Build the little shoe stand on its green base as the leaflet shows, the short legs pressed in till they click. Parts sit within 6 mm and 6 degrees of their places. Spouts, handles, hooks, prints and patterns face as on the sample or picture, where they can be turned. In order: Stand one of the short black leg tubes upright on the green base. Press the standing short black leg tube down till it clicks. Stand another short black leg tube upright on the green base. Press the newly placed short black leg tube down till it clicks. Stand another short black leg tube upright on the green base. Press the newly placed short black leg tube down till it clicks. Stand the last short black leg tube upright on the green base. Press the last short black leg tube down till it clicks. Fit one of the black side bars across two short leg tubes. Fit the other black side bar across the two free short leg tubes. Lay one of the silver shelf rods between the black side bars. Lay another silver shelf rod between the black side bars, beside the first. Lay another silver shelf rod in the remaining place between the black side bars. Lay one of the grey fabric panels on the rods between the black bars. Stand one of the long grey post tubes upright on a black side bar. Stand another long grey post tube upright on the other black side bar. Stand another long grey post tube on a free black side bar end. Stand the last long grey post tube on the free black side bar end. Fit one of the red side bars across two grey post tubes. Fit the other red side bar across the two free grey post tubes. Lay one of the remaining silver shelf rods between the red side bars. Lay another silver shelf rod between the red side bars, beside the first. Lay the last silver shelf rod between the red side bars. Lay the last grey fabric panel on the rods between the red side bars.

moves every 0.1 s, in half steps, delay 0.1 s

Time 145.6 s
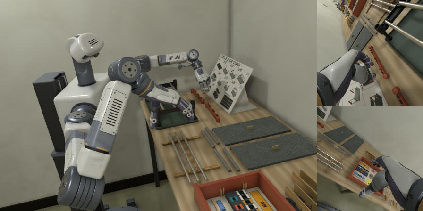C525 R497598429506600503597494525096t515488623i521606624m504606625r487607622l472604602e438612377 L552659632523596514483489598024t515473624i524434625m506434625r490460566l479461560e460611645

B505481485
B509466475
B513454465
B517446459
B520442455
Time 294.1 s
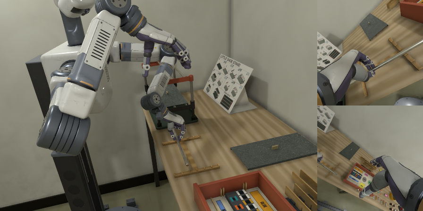C525 R498555429506600503597494525096t515488623i521606624m504606625r487607622l472604602e438569377 L502660512495600499402494483007t515465624i524443626m507442625r490459558l479459552e503579582

L507386535499502512500
L509388542497502512500
L510390548497502510500r500499499
L507392556497500510500
L506398562499500512500
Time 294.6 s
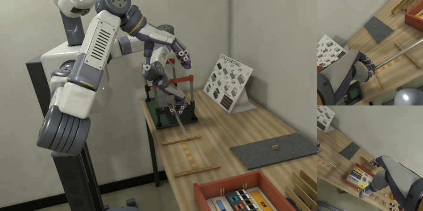C525 R498555429506600503597494525096t515488623i521606624m504606625r487607622l472604602e438569377 L504632523486599497402485484007t515465624i524443626m507442625r490458557l478458551e498560601

L504402569499502512500
L502406577499502510500
L499414585500502508500
L498418589498500508500
L493426592498500508500
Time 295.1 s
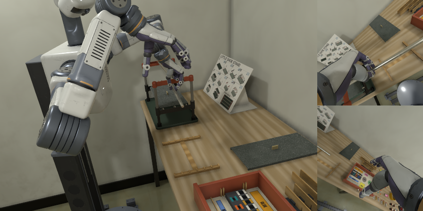C525 R498555429506600503597494525096t515488623i521606624m504606625r487607622l472604602e438569377 L504611540478598496404478485007t516465624i524443626m507442625r490458556l478458551e486551620

L490432597498500506500
L488440603500500506500
L485446606
L482454609
L477462612500500500500
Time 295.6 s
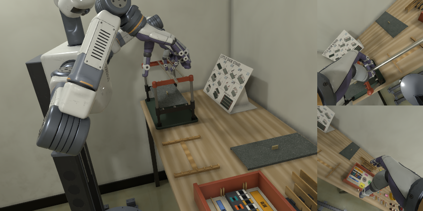C525 R498555429506600503597494525096t515488623i521606624m504606625r487607622l472604602e438569377 L500594568474596494405473485007t516465624i524443626m507442625r490458556l478458551e458553644

L475470613
L473476615500498500500
L468486616501498498500
L466494617501498496500
L464502617500498494500
